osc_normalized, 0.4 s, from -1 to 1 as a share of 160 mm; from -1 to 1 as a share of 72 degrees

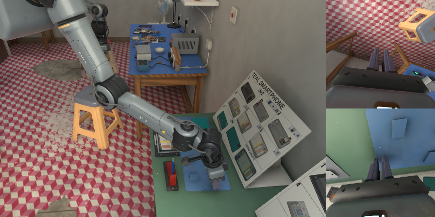R 148 -780 26, 16 -19 -97, 76 65 0, 12. L 455 71 137, -1 0 -100, 62 79 -1, 15. Base. Camera -405 -906 721, 68 44 -58, 56 -83 3

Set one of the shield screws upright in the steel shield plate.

[-0.057, 0.114, -0.036, 0.110, 0.092, -0.001, 0.75, 0.000, 0.000, 0.000, 0.000, 0.000, 0.000, 0.69, 0.000, 0.000, 0.000]
